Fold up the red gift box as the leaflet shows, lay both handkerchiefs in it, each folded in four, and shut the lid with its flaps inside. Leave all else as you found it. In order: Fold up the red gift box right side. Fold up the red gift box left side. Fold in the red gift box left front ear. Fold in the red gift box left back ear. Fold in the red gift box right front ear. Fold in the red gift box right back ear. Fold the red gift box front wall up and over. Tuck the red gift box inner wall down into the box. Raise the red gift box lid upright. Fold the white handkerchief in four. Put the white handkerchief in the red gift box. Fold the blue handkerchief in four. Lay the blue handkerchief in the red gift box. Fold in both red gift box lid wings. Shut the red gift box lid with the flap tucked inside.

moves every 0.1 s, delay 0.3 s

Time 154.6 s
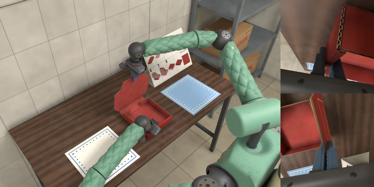C543 R492742539490599510431486571002e618691568 L529799497545576547430497572009e438772365

R501498500500500500500
hold
hold
hold
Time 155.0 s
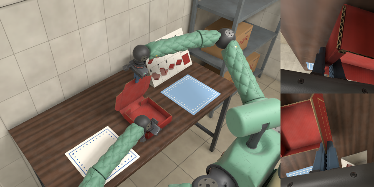C543 R495742537487598514432481570002e622689569 L529799497545576547430497572010e438772365

hold
hold
R501498500
hold
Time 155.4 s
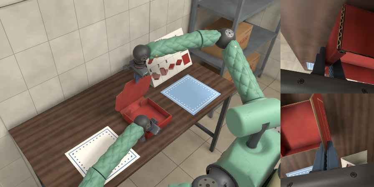C543 R495741537486598514432481571002e623689569 L528799497545576546430498572009e438772366

hold
hold
R510499491504500504500 L502503500498500498500
R518501482509500508500 L502503500497500498500
R525502475512499511500e520488499 L502503500497500498500
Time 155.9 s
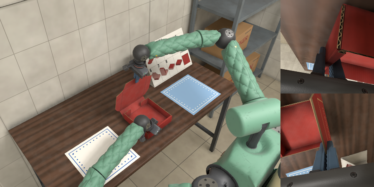C543 R495741537486598514432481571002e623689569 L528799497545576546430498572009e438772366

R526503474512499511500e519488498 L503503500497500498500
R527506474512499511500e516489497
R527509474512500511500e513491497 L502503501497500498500
R525510476512500511500e508492497 L502503501497500498500
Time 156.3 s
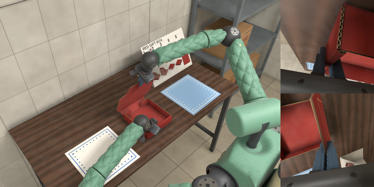C543 R501742530475593525435464567002e629685568 L528799497546576545430500572009e438772366

R524512476512500511500e504493496
R524515477512500511500e499494495
R523516477512500511500e494495495
R520515481511500509500e490496496
